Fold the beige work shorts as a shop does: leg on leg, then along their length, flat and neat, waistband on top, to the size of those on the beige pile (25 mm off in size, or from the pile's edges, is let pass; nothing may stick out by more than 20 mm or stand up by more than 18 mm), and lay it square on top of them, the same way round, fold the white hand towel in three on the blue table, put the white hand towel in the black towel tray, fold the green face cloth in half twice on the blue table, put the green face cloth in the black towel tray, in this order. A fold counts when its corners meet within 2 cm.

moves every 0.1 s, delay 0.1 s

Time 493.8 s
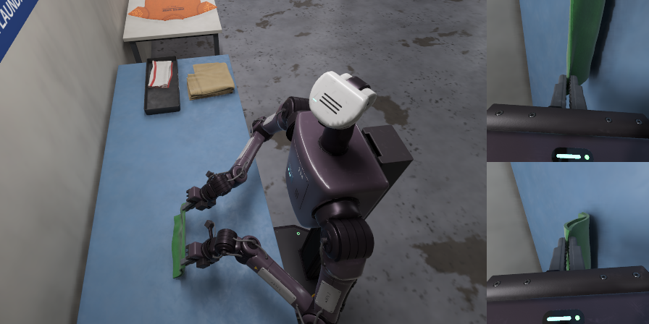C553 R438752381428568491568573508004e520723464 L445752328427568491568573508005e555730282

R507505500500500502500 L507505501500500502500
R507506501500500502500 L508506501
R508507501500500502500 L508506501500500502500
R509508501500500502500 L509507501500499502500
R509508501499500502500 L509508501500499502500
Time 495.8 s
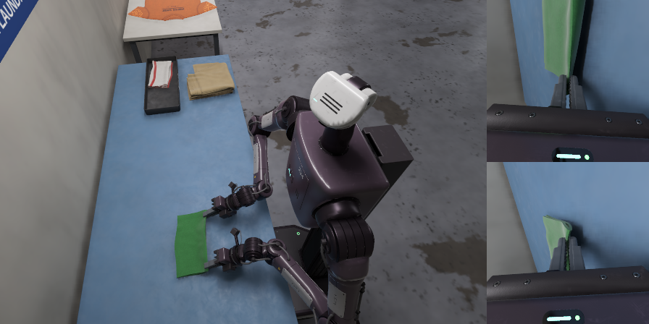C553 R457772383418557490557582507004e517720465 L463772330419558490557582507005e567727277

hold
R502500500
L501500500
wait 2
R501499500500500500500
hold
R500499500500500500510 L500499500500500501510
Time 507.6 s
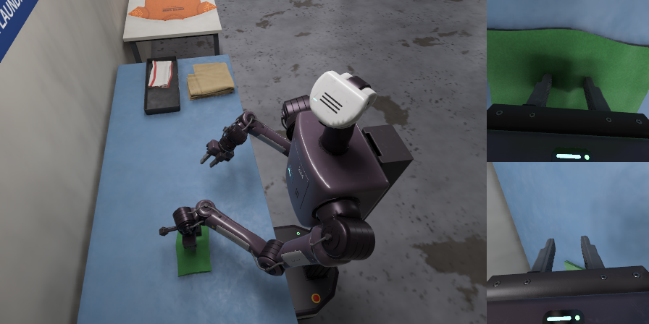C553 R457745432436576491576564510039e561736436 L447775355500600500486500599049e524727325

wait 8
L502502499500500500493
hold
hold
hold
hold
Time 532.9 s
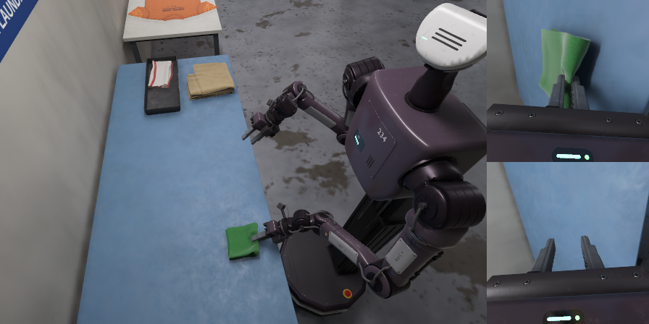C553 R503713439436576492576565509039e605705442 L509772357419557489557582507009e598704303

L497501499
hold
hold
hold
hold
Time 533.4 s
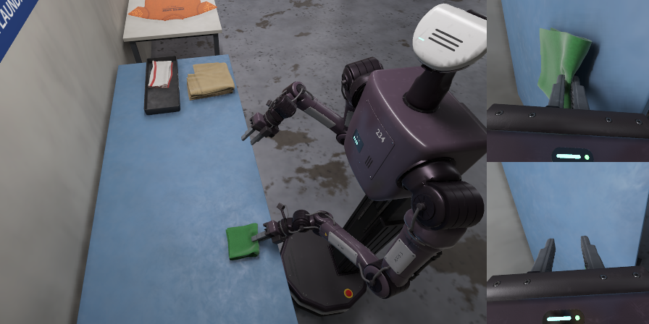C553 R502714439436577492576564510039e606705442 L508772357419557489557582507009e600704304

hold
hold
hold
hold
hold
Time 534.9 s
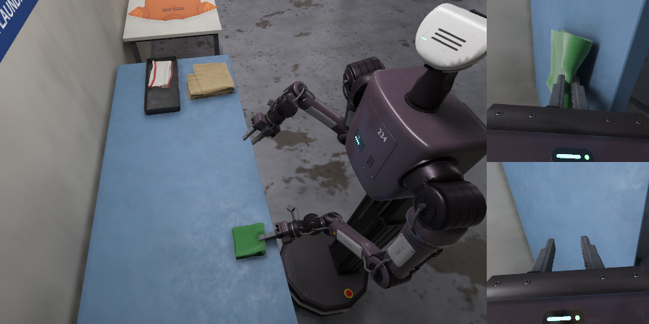C553 R502713439436576492576564509039e607705442 L515772358408538487537593505009e604706310

L506499500498500510500
L506499500499500510500
L505499500499500509500
L504499500499499509500
L503499500499499508500
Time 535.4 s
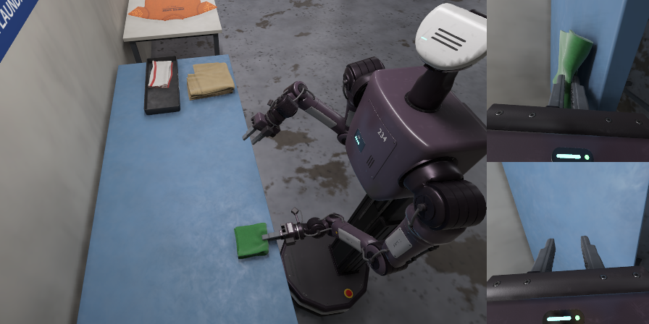C553 R502713439436577492576564509039e607705442 L518772358403521487520598503009e605707319

L504499500499500507500
L503499499499500507500
L503499499499500506500e502498520
hold
hold
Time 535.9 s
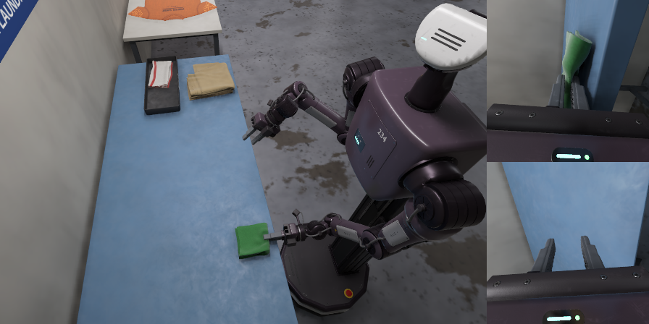C553 R502713439436577492576564509039e607705443 L519772358401507486507600501009e605706331

hold
L501499499
hold
L501499499500500500510
L501498499500500500509
L501497499500500501516
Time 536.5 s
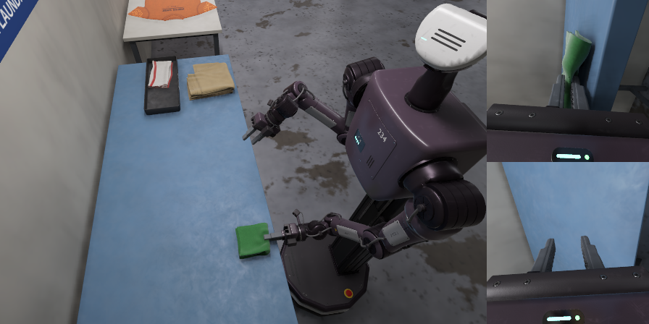C553 R502713439436576492576564509039e606705443 L519772358401508486508600501009e606706331

L501497499e504499500
L501496499500500500511e506500497
L501496500e505500495
L501497500e504500496
L500496499e504500497
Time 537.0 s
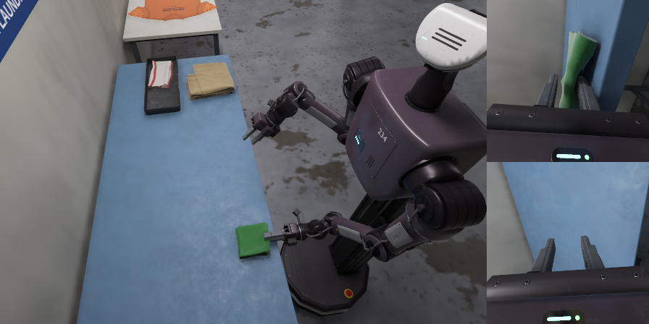C553 R503713439436576492576564510039e607705442 L519770358401507486507600501030e608706329

L500497499e504500498
hold
hold
hold
L503499499
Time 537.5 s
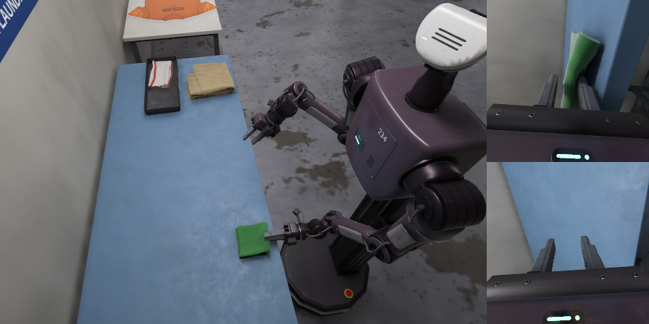C553 R502713439436576492576564509039e607705442 L519769358401507486507600501030e609706328

L514498501e512500499
L525498503e523499500
L532497504e528497502
L533496504e528495503
L527496503e524495502
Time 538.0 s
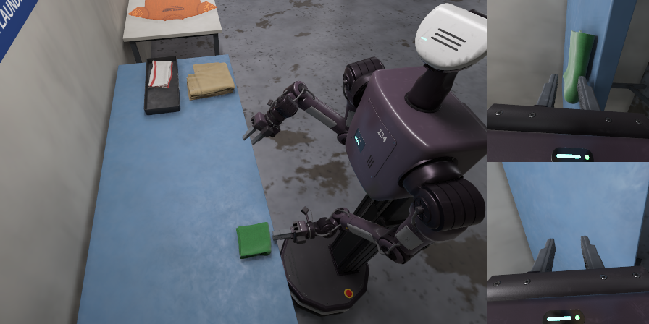C553 R503713439436576492576564510039e607705442 L530768360401508486508600501030e618706328

L518496501e518496501
L509497500e509498501
Le503499501
hold
hold
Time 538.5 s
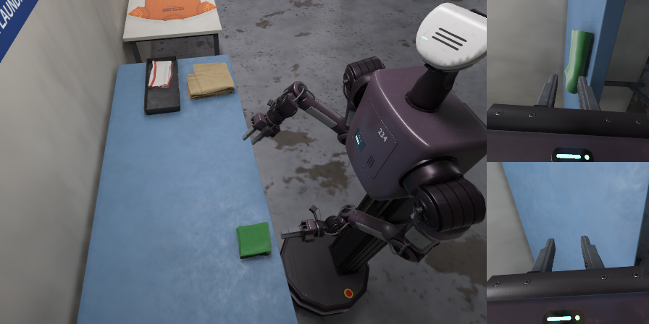C553 R502713439436577492576564509039e607705442 L536767361401507486507600501030e626704328

R502501495500500500503e504500502 L501499497501500499500
R503504491500500499500e508498504 L502497495501499498500
R504506489e511497501 L502496493500499497500
R503506487501500499505e514497499 L502495492500500497500
R503508484 L503494490501500496500
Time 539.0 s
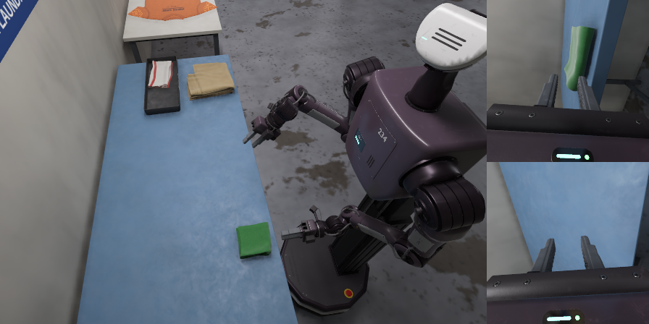C553 R503716436437577492577563510044e610704443 L536766359402511486511599501030e628704325

R503509482500500499500 L503493488501499495500
R503510482500500498500 L503491486501499495500
R503511481500500498504 L503490485501499495500
R503512478 L504489483501499495500
R504513477500500498500 L504488481501499495500
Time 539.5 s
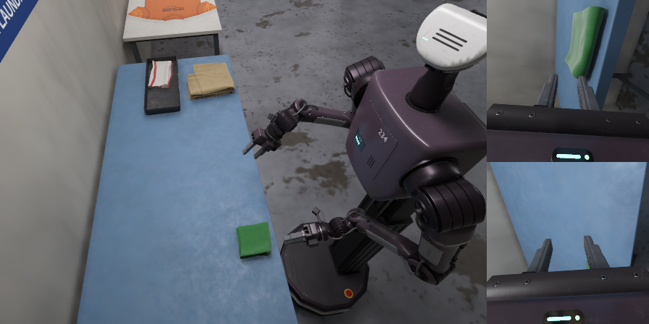C553 R504722425440580492579560510048e617700453 L538761351403521484521598504030e632702313

R504514476501500498500 L504487479501499494500
R504515474501500498505 L503486477501499494500
R504517474500500498500 L503484475501499493500
R503516473500500498503 L503483474502499492503
R504517473500499498500 L502482472502499491500
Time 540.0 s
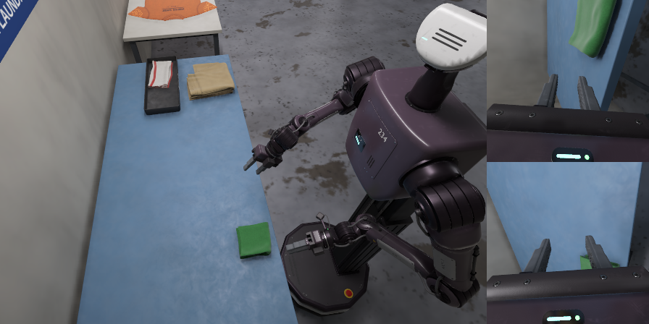C553 R506731412444582493582557510056e604693475 L539754339407534483533594506030e637696297

R504518472500499498503 L502482469502500491504
R505518472500500497500 L501480467502500491500
R505518472500500497503 L500479466502500491500
R504518471500500498500 L499478466502500491500
R503517472500500498503 L498477465501500491503
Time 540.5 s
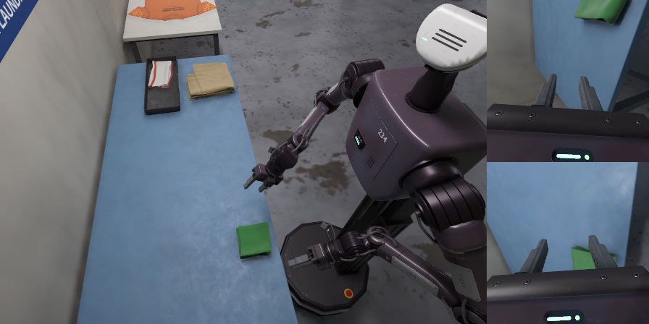C553 R507741396448585494584553511062e586693477 L539743321415551485550586510034e639684278

R504517474500499498500 L497477465501500492500e484459458
R504517475500499498500 L498478465501500493500e477451457
R503516476500500498500 L497478466501500493500
R503515478500500498504 L497479468501500493500
R503513480500500498500 L498480472501500494500
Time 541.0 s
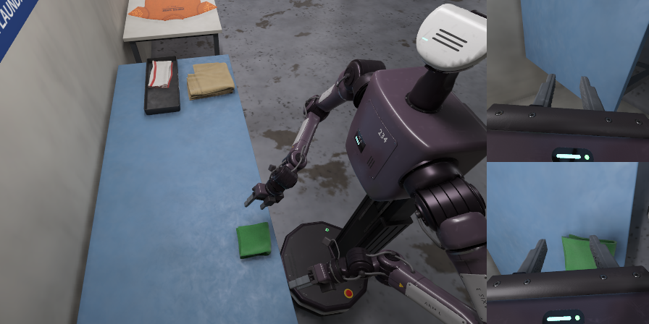C553 R508751382451587494586549511069e574696468 L537731302424563487562577512037e629658255

R503512483 L498482475501500494503
R503509488499500499500 L498486481501500496500
R502506491 L498489486500500497500e481457502
R502505493500500499500 L500491489500499497500e501472503
L502494493e506485501
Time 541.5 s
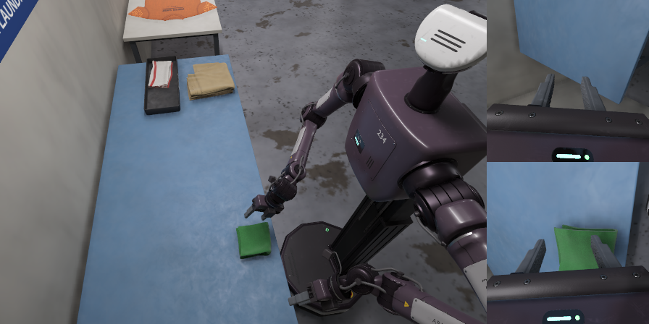C553 R509757374453588494587547511069e571698460 L536723290430570488569571513040e609623247

L502498498e502496500
Le501500499
hold
hold
hold
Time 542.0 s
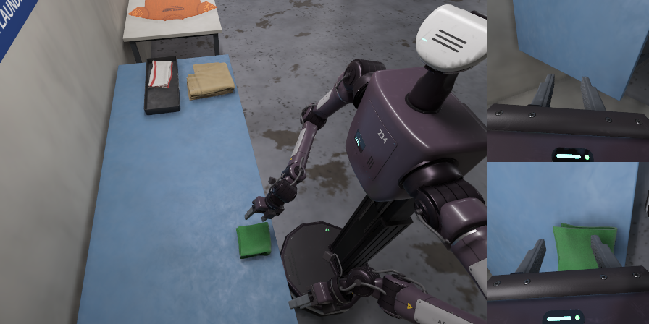C553 R509757373453588494588547511069e571699459 L536723289431571487570571513040e610619248

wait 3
R500500502 L501499502
L501499503
R501500502
hold
hold
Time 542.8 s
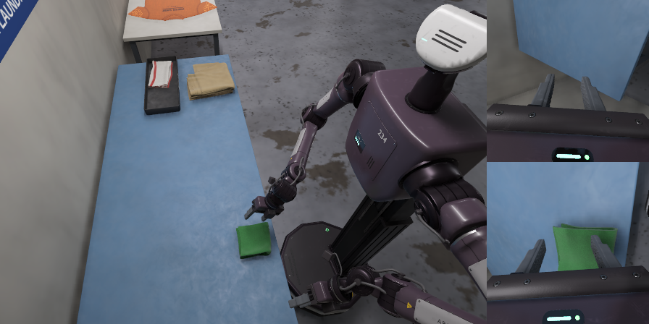C553 R509757374453588494588547511069e571699459 L536722289430571487569571513040e610620247

L502500501
R504500500500500501504
R511500498
R517501496500500502510
R521503494499500503500
R522506493499500503506
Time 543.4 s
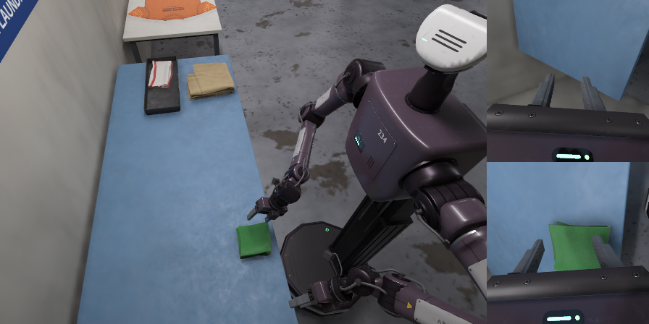C553 R513758372452588494587548511079e568697461 L536723289430571487569571513040e610620247

R522509492499500503500
R520511492500499503505
R516513492500499503500
R513516491499500502500
R510520490
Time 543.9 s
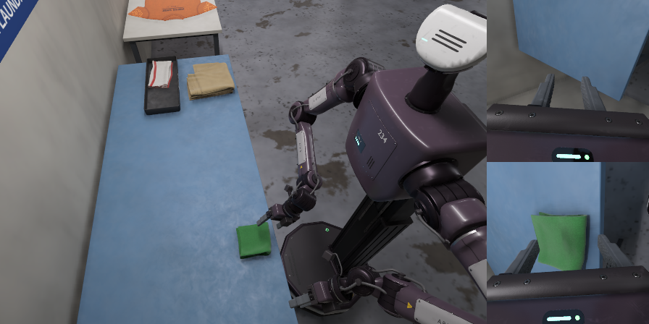C553 R524763368447584493584554512090e557694457 L536723289430571487569571513040e610620247

R508522492500500500500
R506522496
R504519499
R503515500
R503511501
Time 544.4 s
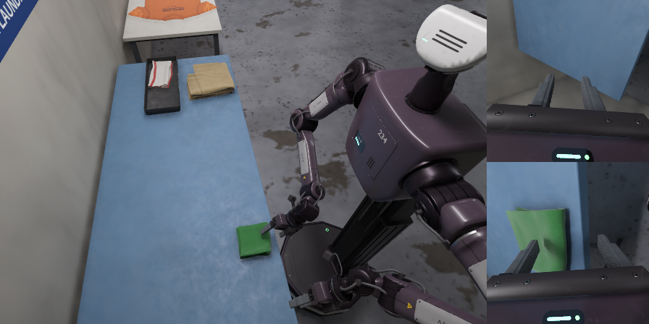C553 R527775364446584493583554511090e559697451 L536723289430571487569571513040e610620247

R503508501
R504505502
R505503502
R505502502
R505500501
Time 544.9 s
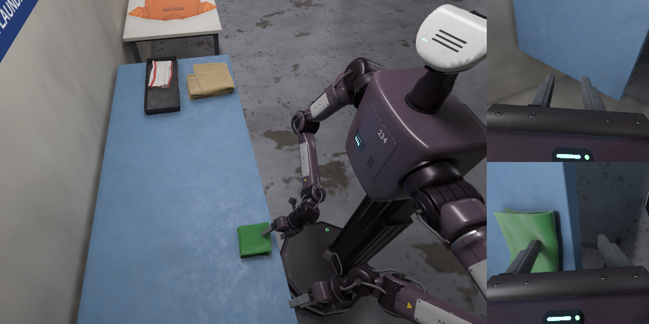C553 R528779364446584493583554511090e560698449 L536723289430571487569571513040e610620247

R505499501
R505500502
R504500502
R504499502
hold
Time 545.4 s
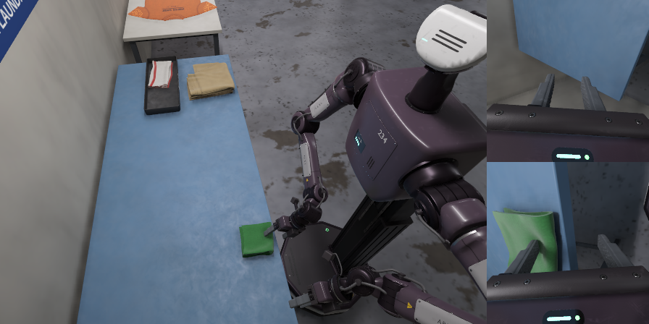C553 R531779364446584493583554511090e560698449 L536723289430571487569571513040e610620247

R502500501
hold
hold
hold
R501500501500500501497e502501497
R502500501500500503500e500501496
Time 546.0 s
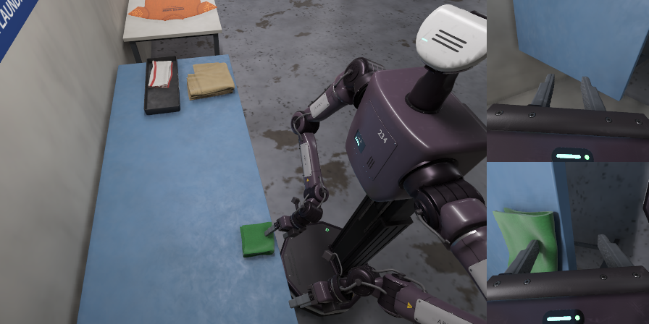C553 R531779365446584493583555511090e560698449 L536723289430571487569571513040e610620247

R504500501499500503495e497500495
R503500501499500503500
R503500501500500504496
R503500501500500504492
R502500501499500504500
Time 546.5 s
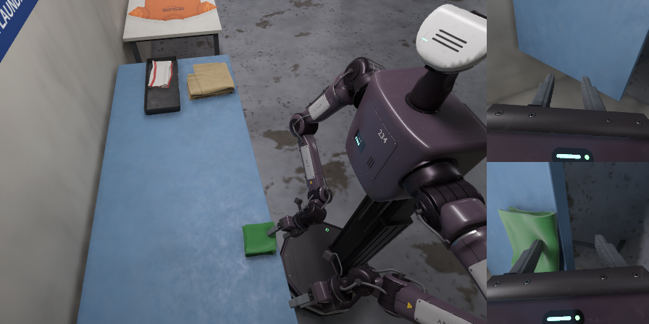C553 R532779364440580492579560511078e558697447 L536723289430571487569571513040e610620247

R502500502499501504496
R502500502500500504500
R503500502500500504495
R503500502499500504500
R503499501499500504496
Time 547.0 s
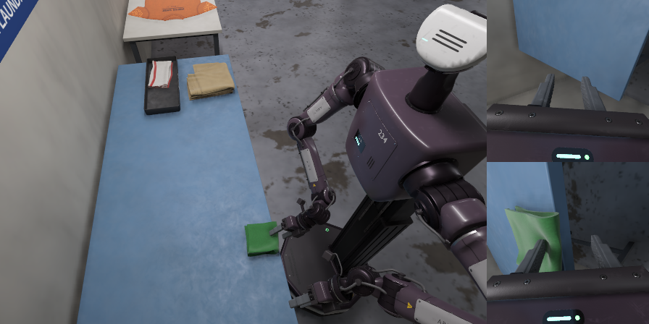C553 R533779365434575492574567510069e556697442 L536723289430571487569571513040e610620247

R502499501500500504500
R502500501500500504496
R503499501499500504500
R503499502499500503500
R502499501500500503500
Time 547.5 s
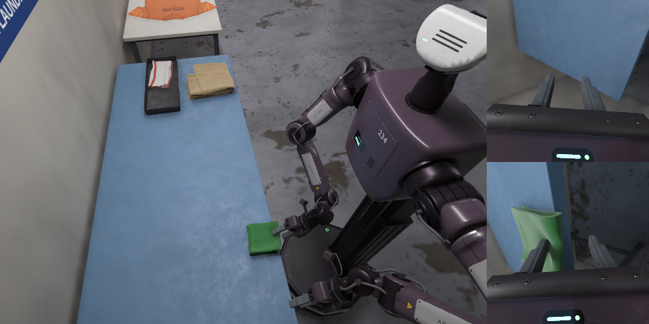C553 R534779365428569490568572509062e554697437 L536723289430571487569571513040e610620247

R502499501500500503493
R501498501
R500498501500500500494
R499498501
R499498501500500500495
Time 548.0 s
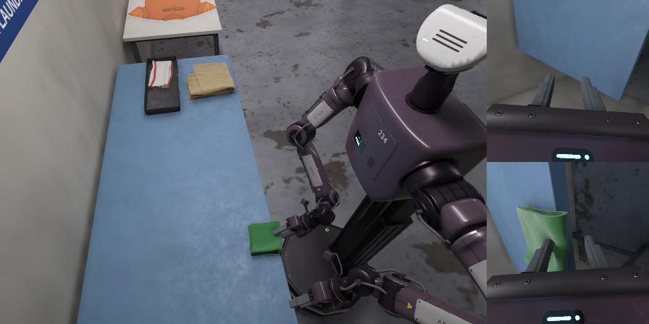C553 R534778365426567490566574509050e554696435 L536723289430571487569571513040e610620247

R498498501
R499498501500500500495
R499498501
R499498501500500499494
R498498501
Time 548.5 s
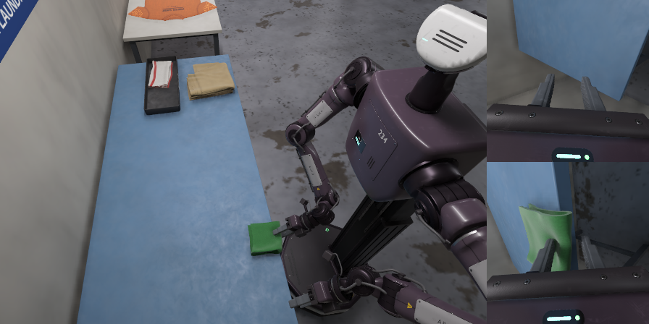C553 R533777365426567490566575509036e553696435 L536723289430571487569571513040e610620247

R499498501500500500495
R499497500
R499498500500500500494
R498498500
R499498501500500500492
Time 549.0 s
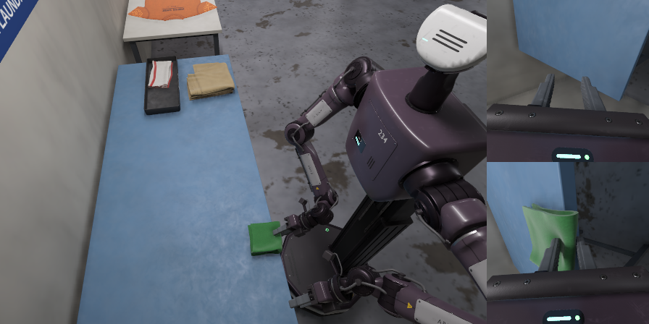C553 R532776365426567490566574509025e552695435 L536723289430571487569571513040e610620247

R499497501
R500498501500500499495
R499498501
R499498501500500500494
R499498501
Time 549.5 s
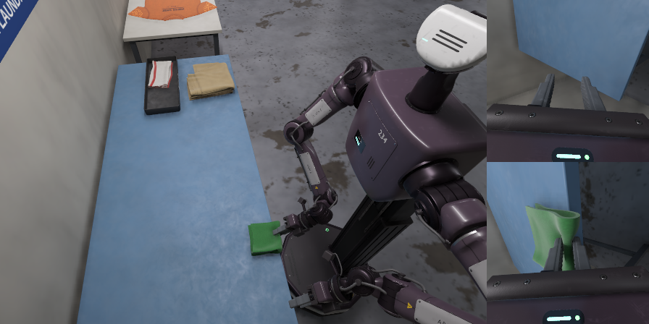C553 R531775365426567491567574509012e552695436 L536723289430571487569571513040e610620247

R499498501
hold
hold
R500500501499500500490
hold
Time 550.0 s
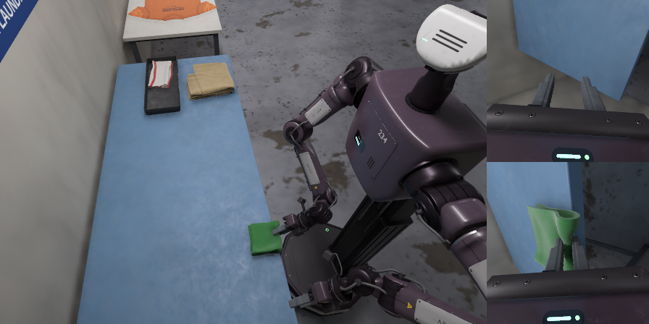C553 R530774365426567490566574509011e551695436 L536723289430571487569571513040e610620247

R501500501500500500495
R501500501500500500495
R501500501500500500495
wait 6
R500499501500500501500
R500497501500500503500
R500497501499500503500
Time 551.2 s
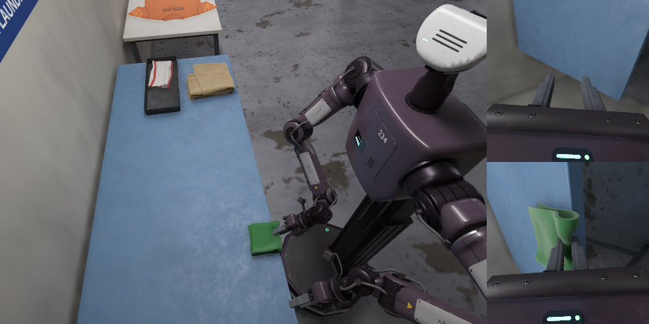C553 R530774365426567490566575509011e551695436 L536723289430571487569571513040e610620247

R499497500499501503500
R500497501500501504500
R500497501500500505500
R500497500499500505500
R499498500499500505500
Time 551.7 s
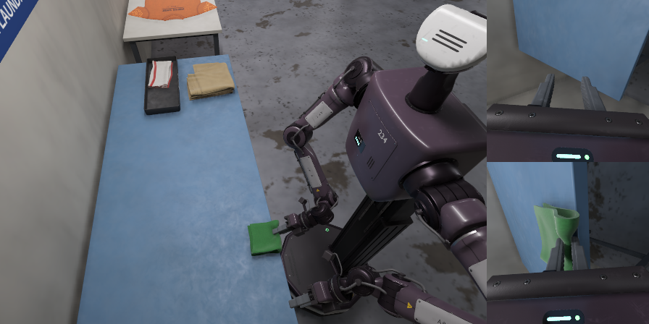C553 R530773365421561490560580508010e550694431 L536723289430571487569571513040e610620247

R498499501499500505500
R497499501499500505500
R495499500500500506500e502500489
R494499500500500506500
R494499499499500506500
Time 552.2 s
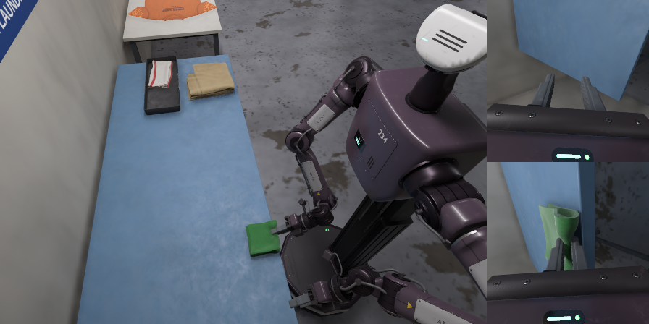C553 R528773365416553489553585507010e552695426 L536723289430571487569571513040e610620247

R494500500499500505500
R493499500499500505500e508505499 L501499502
R493499500499500505500e510506500
R493499501499500505500e509505500
R492499500499500505500e508504500
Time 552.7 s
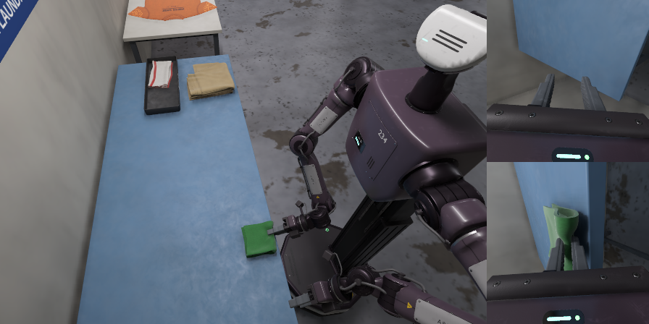C553 R524773364411545489545589505010e555697423 L536723289430571487569571513040e610620247

R492500500500500505500e507504500
R492499500500500504500e506503500
R493499500499500504500e506503500 L501499501
R492500500499500504500e506503500
R493500500e505502500
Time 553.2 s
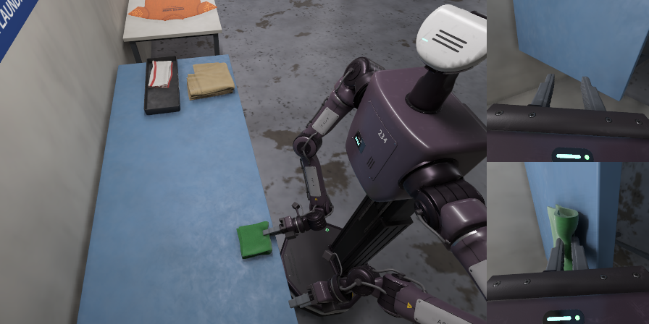C553 R519773363408537489536593504010e559699423 L536723289430571487569571513040e610620247

R495499500500500502500e505502500
Re506503501
R502500501
R505500501
R506500502e507503501
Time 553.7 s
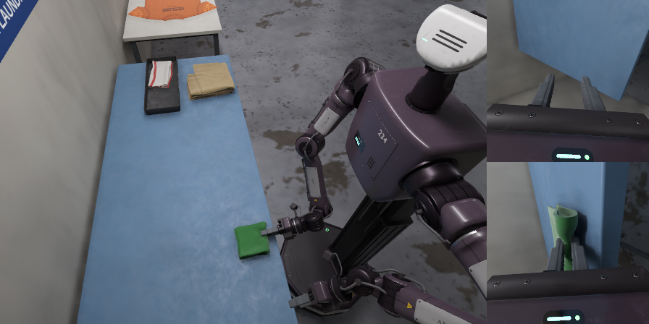C553 R517773363407535489534594505010e562700424 L536723289430571487569571513040e610620247

R506500502e509504502
R506500502e508504501
R505500501e506503501
R503500502500500501500e505502501
Re503501500
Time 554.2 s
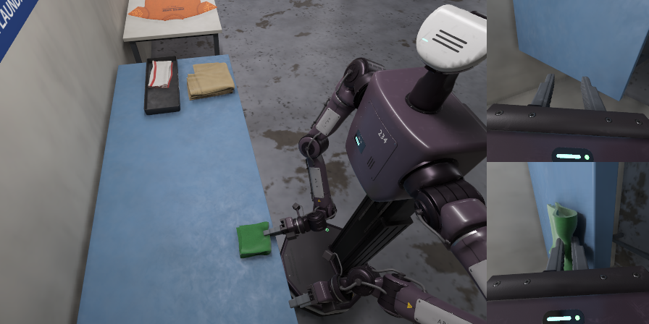C553 R520773363407534489534594505010e566702425 L536723289430571487569571513040e610620247

R501499501
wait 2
R501499501499500500510
R501498501499500500515
R500497501500500500500e504501504
R499496501500500500520e507503506
